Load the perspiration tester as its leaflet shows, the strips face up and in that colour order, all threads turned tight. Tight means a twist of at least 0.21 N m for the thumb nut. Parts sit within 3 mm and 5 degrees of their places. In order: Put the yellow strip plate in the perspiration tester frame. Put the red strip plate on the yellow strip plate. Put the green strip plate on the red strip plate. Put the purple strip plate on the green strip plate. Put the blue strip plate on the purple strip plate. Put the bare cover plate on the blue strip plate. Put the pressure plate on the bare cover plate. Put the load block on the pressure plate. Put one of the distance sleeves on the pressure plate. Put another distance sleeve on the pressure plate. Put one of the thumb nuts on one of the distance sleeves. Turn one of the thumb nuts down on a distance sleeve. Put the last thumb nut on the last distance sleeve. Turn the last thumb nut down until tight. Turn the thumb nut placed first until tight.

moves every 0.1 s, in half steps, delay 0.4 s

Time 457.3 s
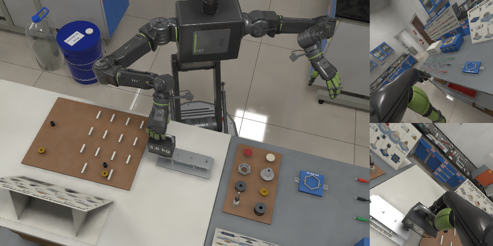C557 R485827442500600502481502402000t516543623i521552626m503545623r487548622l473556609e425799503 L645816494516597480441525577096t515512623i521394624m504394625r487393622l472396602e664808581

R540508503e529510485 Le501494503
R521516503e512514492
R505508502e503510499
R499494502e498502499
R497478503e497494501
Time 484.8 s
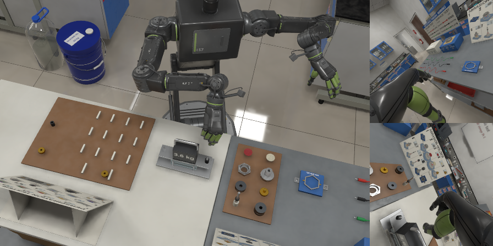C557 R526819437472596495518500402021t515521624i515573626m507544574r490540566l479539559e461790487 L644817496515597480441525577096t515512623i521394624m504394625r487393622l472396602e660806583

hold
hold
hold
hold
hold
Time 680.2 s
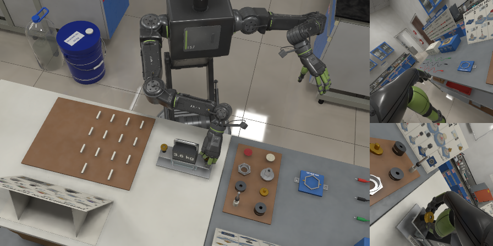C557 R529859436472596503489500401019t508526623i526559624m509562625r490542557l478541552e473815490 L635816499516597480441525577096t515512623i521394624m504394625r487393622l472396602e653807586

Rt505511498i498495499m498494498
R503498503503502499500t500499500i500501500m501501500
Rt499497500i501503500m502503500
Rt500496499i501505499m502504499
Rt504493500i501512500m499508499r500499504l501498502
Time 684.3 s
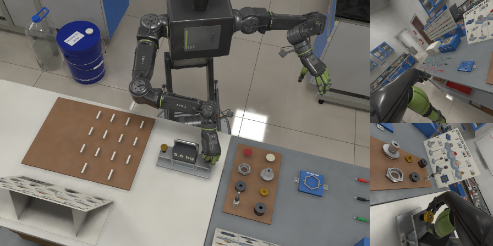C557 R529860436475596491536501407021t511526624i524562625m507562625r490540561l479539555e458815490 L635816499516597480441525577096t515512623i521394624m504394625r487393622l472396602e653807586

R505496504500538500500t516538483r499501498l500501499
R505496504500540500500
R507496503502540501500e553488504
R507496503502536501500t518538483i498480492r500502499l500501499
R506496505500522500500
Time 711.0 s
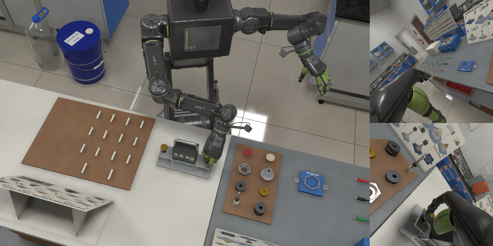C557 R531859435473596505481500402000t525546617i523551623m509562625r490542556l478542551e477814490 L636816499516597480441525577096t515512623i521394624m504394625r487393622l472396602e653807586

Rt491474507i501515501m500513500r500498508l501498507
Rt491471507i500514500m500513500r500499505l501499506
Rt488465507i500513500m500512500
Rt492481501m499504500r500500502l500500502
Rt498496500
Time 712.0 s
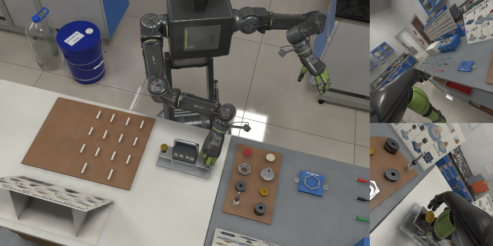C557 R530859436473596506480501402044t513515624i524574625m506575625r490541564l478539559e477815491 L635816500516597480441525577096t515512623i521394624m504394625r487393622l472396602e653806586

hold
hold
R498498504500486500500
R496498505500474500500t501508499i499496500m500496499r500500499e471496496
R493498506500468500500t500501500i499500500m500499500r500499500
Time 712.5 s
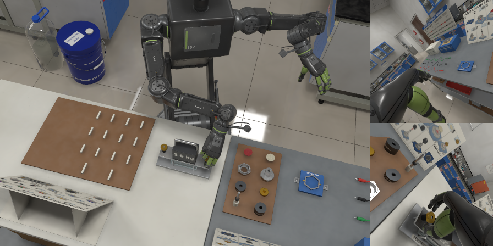C557 R530859436473596506480501402039t515519624i524574625m506574625r490541566l478539559e477815490 L635816500516597480441525577096t515512623i521394624m504394625r487393622l472396602e653807586

R494496504500468500500t501510498i499495499m500495499r500500499l500500499
R496498505500468500500t500498500i501500500m500501500r500500501l500500501
R496498505500466500500i501500500
R496496505501468498500t499495501m500502501
R494496504499468497500
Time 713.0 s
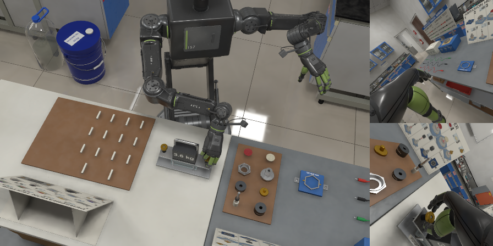C557 R530859437472596501499501400033t515523624i523572625m506572625r490540566l478539559e472814490 L635816499516597480441525577096t515512623i521394624m504394625r487393622l472396602e653807586

R494496504498468499500t500499500
R494498504500468500500
R497496503500468500500e471494502
R497496503501470498500
R497496503501480498500
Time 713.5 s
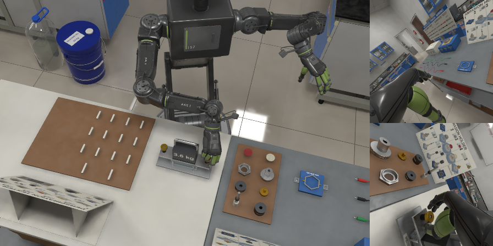C557 R529859437473596492529500404035t515521624i524572625m506572625r490540567l478539560e462815490 L635816499516597480441525577096t515512623i521394624m504394625r487393622l472396602e653807586

hold
hold
hold
Rt500504500i500496500m500495500
hold
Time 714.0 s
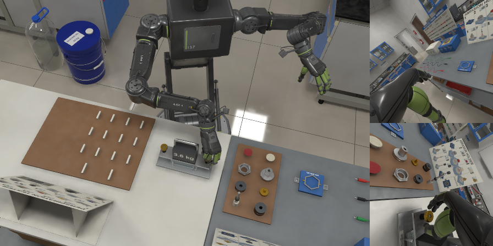C557 R529859437476596487551501414035t515521624i524572625m506572625r490540567l478539560e455814490 L635816499516597480441525577096t515512623i521394624m504394625r487393622l472396602e653807586

Rt500504500i500496500m500494499
Rt500503500i500496500m500494499
Rt500503500i500496500m500499500
Rt500503500i500496500
Rt500506499m500496499r500500499l501500499
Rt502520494i498491497m499488495r500500497l501500498
Rt503528490i497486495m499484493l501500497
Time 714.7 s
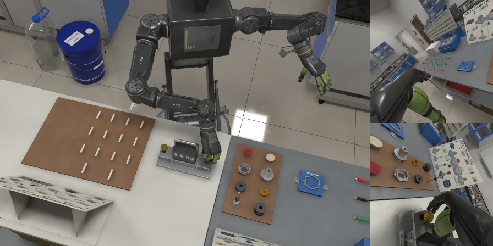C557 R529859437476596487551501414025t515526624i524566625m507566626r490540567l478539560e454815490 L635816499516597480441525577096t515512623i521394624m504394625r487393622l472396602e653807586

Rr500500497
R497498501500508500500t503527490i498486495m500485494r500500497l501500497
R499498502500522500500r500500497
R499498502499532502500t503529489i498485495m499484494r500500497l500500498
R499498502499536502500t505533486i497484494m499482492r500500497l500500498
R499498502500536500500t507537484i497482494m499479491l500500498
R499496502500536500500t510538482i497482493m499478490r500501497l500501498
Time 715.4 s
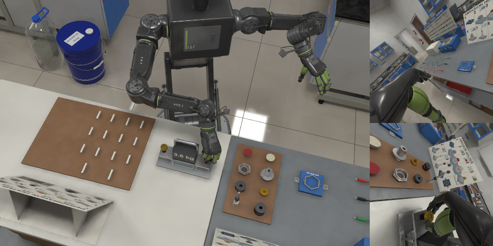C557 R529859437476596488547501412021t515528624i524564625m506565625r490540562l479539556e455815490 L635816499516597480441525577096t515512623i521394624m504394625r487393622l472396602e653807586

R499496502500536500500l500501498
R499496502500538500500t513539482
R498496504500538500500
R500496504500538500500t516539481i497485494m498477489r500501499l500501499
R498498504501530503500e539490502
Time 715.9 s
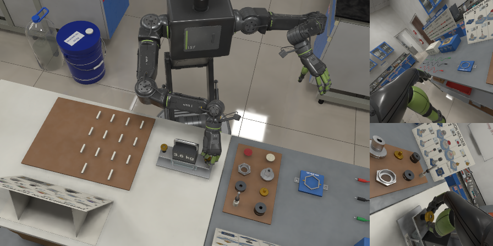C557 R530859437473596496517501401020t508529624i524562624m507566625r490540558l479540553e464815490 L635816499516597480441525577096t515512623i521394624m504394625r487393622l472396602e653807586

Rt511537482m497474488r500501499l500501499
Rt503533484i497485495m496470486r500501499
R490498508502502501500t495516492i497487495m500475489r499502499
Ri497485495
Rt496510495i497487495m499481491r500500501l500500501
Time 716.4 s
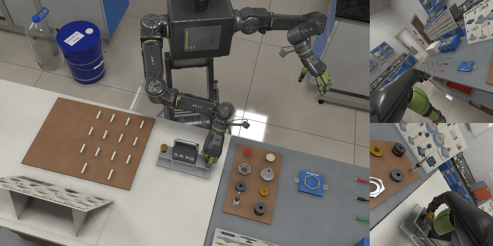C557 R531859437473596503488500401007t523540620i524557623m508568626r490542556l478541551e474814490 L635816499516597480441525577096t515512623i521394624m504394625r487393622l472396602e653807586

Rt493495503i499497499m498491496r500500503l500500503
Rt490476507i500509501m499504499r500499505l501498506
Rt489470508i501513501m499508500r500498505l501498507
Rt487465509i500511501m499508500r500499504
Rt485462508m499506500l501499503
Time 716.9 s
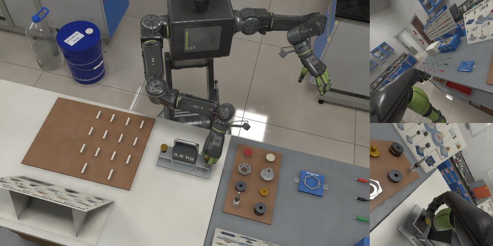C557 R531859436473596503487500401000t527552616i524558624m508564626r490543556l478542551e474814490 L635816499516597480441525577096t515512623i521394624m504394625r487393622l472396602e653807586

Rt491482501m499503499r500500502l500500501
Rt499499500m500500499r500500502l500500501
Rt502507500m500499500r500500502
Rt503507500m500498501
R498496504500492500500t502504500r500499501
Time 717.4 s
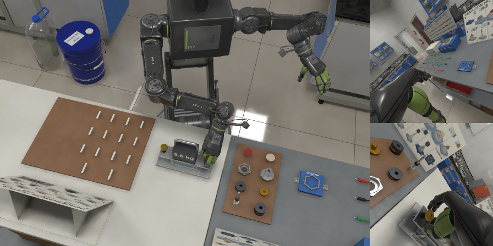C557 R529858438472596504487500401041t513516625i524571626m506574625r490541563l479539559e474814490 L635816500516597480441526577096t515512623i521394624m504394625r487393622l472396602e653807586

R496496505500478500500m500499500r500499501
R494498504500468500500
R494498504498464499500
R495498502499464497500
R495498502501464498500
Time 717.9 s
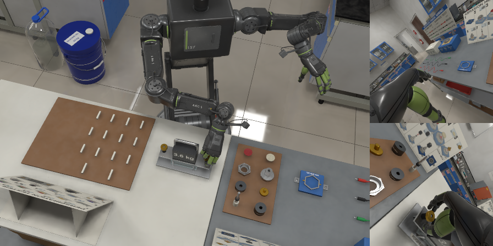C557 R530859437472596503491501400036t515521625i524572626m506573626r490541565l478539560e474814490 L635816499516597480441525577096t515512623i521394624m504394625r487393622l472396602e653807586

R497498503500466500500
R497498503500466500500
R494498504500464500500
R492496503501464498500
R495496502501472498500e475494502
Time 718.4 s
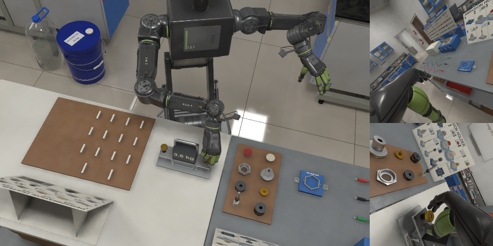C557 R529859437473596494524501403035t515521625i524572626m506572625r490540566l478539560e463815490 L635816499516597480441525577096t515512623i521394624m504394625r487393622l472396602e653807586

hold
hold
hold
hold
hold
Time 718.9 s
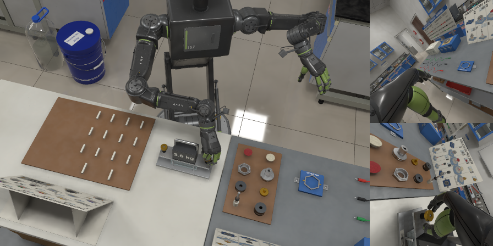C557 R529859437476596487551501414035t515521625i524572626m506572625r490540566l478539560e455815490 L635816499516597480441525577096t515512623i521394624m504394625r487393622l472396602e653807586

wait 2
Rt500506500i500494500m500495500
hold
Rt500506500i500494500m500495500
Rt500506500i500499500m500495500
Rt500506500m501500500
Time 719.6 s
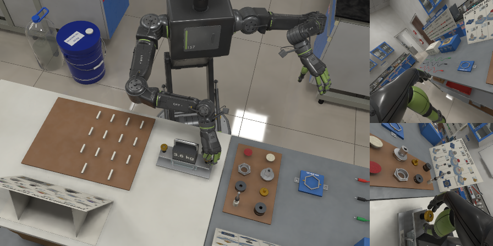C557 R529859437476596487550501414035t515521625i524571626m506572625r490540566l478539560e454814490 L635816499516597480441525577096t515512623i521394624m504394625r487393622l472396602e653807586

Rt501515495i499491497m500493497r500500499l501500499
Rt503529488i498482494m499486493r500500497l501500497
Rt505539480i497476491m499479490
Ri497478492r500500497
Ri496478492r500500497l500500498
Rt504538481m499481492l501500498
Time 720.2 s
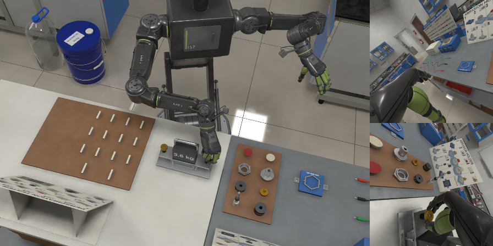C557 R529859437476596487550501414022t515529625i524566626m506567625r490540565l479539559e454814490 L635816500516597480441525577096t515512623i521394624m504394625r487393622l472396602e653807586

Rr500500497l501501498
Rr500501497l500501498
R499498502500506500500
R499498502500522500500r500501498l500500498
R499498502500524500500
R499498502499514502500t506538481m499480491r500501498l500501498
hold
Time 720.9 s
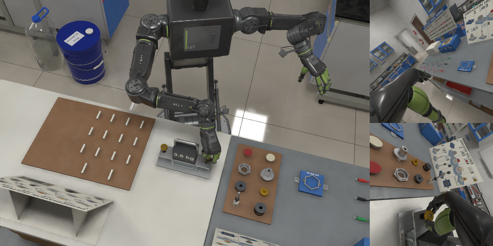C557 R529859437476596487550501414020t515530624i524565625m506566625r490541559l479540554e454814490 L635816499516597480441525577096t515512623i521394624m504394625r487393622l472396602e653807586

hold
R497496501500500500500t509539481r499501499
hold
R497496501500508500500
R499496502500522500500
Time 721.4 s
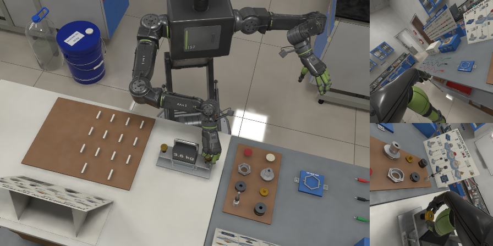C557 R529859437474596490539500408020t512530624i524564625m505566625r490542556l478541551e458815490 L635816499516597480441525577096t515512623i521394624m504394625r487393622l472396602e653807586

R499496502500526500500
Rt511539481
hold
R497496503
hold
R497496501500510500500t513539481
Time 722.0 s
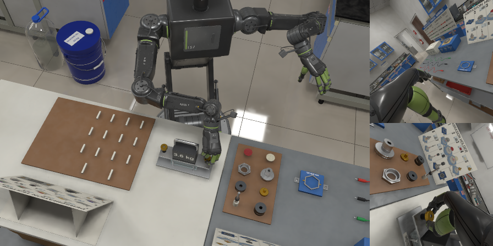C557 R529859437474596493527500404019t510530624i524563625m505566625r490543556l478542551e461815490 L635816499516597480441525577096t515512623i521394624m504394625r487393622l472396602e653807586

R499496502502524501500
R499496502502526501500t514540480i496479492
hold
R498496504499506502500
hold
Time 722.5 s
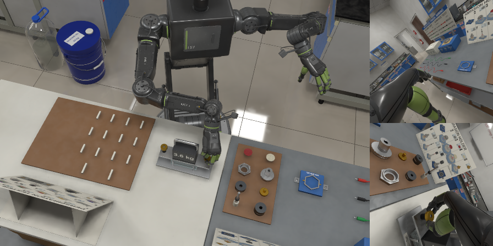C557 R529859437474596493525500403019t511530624i525563625m505566625r490543556l478542551e462815490 L635816499516597480441525577096t515512623i521394624m504394625r487393622l472396602e653807586

R498496504500502500500t516540480
hold
hold
R499496502502516501500
R499498502502528501500
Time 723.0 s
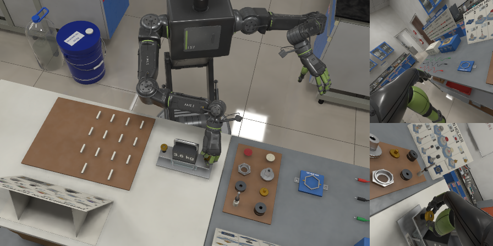C557 R529859437472596496514500401019t510530624i526563625m505566625r490543556l478542551e465815490 L635816499516597480441525577096t515512623i521394624m504394625r487393622l472396602e653807586

R499498502500522500500t516540479i495478491m500480490
hold
hold
R500498504
R500498504500504500500
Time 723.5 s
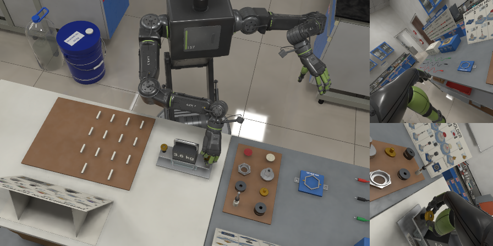C557 R529859437472596499505501400019t511530624i526563625m505566625r490543556l478542551e468815490 L635816499516597480441525577096t515512623i521394624m504394625r487393622l472396602e653807586

R501498503500516500500t517540478i493478490
R501498503502526501500
R501498503502520501500
hold
hold
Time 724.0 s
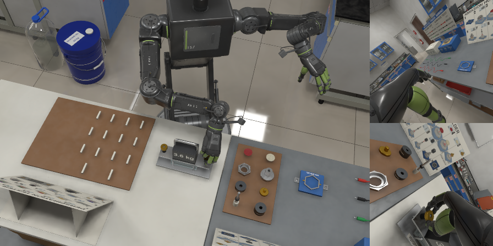C557 R529859437473596500501500400019t512530624i527562625m505566625r490543556l478542551e469815490 L635816499516597480441525577096t515512623i521394624m504394625r487393622l472396602e653807586

Rt514532487i494481493m501485494
Rt505511497i497494498m500495498
Rt500499500i500501500m499501500
Rt500497500i501503500m499503500
Rt501495500i501504500m500504500
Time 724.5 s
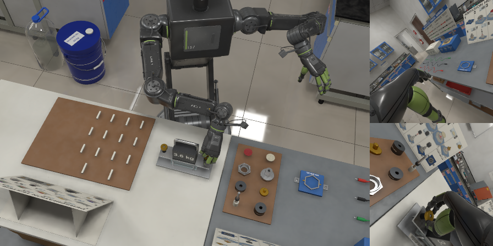C557 R529859437473596503489501401019t513530624i527562625m505566625r490543556l478542551e473815490 L635816499516597480441525577096t515512623i521394624m504394625r487393622l472396602e653807586

R498498504t502487500i500512500m501512500r500500503l500499501
Rt502490500i498511500m501513499r500499504l501498505
Rt502494500i497507500m501506500r500498507l500499504
Rt501499500m501497500r500499504l500499503
Ri498500500r500501503l500500502
Rt500501500r500500502
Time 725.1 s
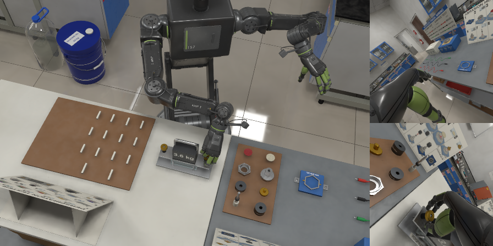C557 R530859437472596504489501401033t513523624i528569625m505573625r490542556l478541551e474815490 L635816500516597480441525577096t515512623i521394624m504394625r487393622l472396602e653807586

Rr500500502l501500502
Rr500500502
Rr500500502l500500502
hold
Rr500499501l500500501
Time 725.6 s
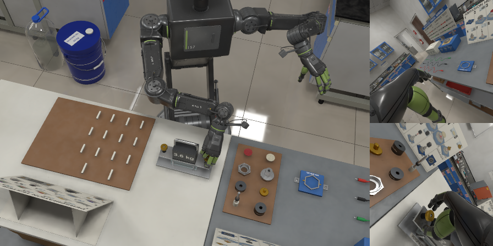C557 R530859437472596504489501401043t515517624i524576625m506576625r490541564l478540557e474815490 L635816500516597480441525577096t515512623i521394624m504394625r487393622l472396602e653807586

R497494501
R497488501
R497482501e501486498
R497478503e499480497
R498474504e501482498
R504466502498500499500e507484499
R519450498491500500500
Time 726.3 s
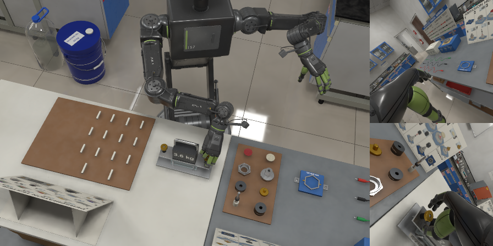C557 R530858437472596504489501401043t515518624i524576625m506576625r490540566l478540559e474814490 L635816499516597480441525577096t515512623i521394624m504394625r487393622l472396602e653807586

R538436493484500501500
R564440490474500504500e569456507
R579454485469500506500e583456516
R568468487472500503500e576472517
R545480492481500502500
